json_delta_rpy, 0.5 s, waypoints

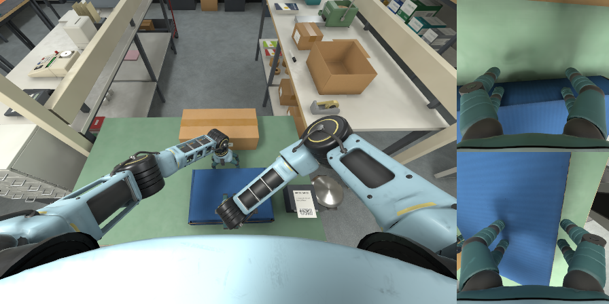R 251 -8 97, 20 0 -98, -98 -2 -20, 84, tips 18 -51 131, 19 50 131, -19 50 131, -19 -50 131. L 476 10 54, -1 -14 -99, 2 -99 14, 100, tips 19 58 131, 19 -58 131, -19 -59 132, -19 58 131. Base. Head 0 60. Camera 121 0 803, 50 0 -87, 0 -100 0

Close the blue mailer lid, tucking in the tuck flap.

{"right": {"position": {"x": 6.5, "y": -1.2, "z": 25.6}, "rotation": {"roll": -0.1, "pitch": 7.6, "yaw": -0.1}, "grip": 0.75, "thumb": {"thumb_x": 0.0, "thumb_y": -0.2, "thumb_z": 0.0}, "index": {"index_x": 0.0, "index_y": 0.1, "index_z": -0.1}, "middle": {"middle_x": 0.0, "middle_y": 0.1, "middle_z": -0.1}, "ring": {"ring_x": 0.0, "ring_y": 0.0, "ring_z": -0.1}}, "left": {"position": {"x": -0.2, "y": -0.3, "z": -0.2}, "rotation": {"roll": 0.1, "pitch": 0.2, "yaw": 0.0}, "thumb": {"thumb_x": 0.0, "thumb_y": -0.9, "thumb_z": 0.0}, "index": {"index_x": 0.0, "index_y": 0.1, "index_z": 0.1}, "middle": {"middle_x": 0.0, "middle_y": 1.1, "middle_z": -1.0}, "ring": {"ring_x": 0.0, "ring_y": 0.0, "ring_z": -0.7}}, "head": {"pan": -0.1, "tilt": 0.0}}
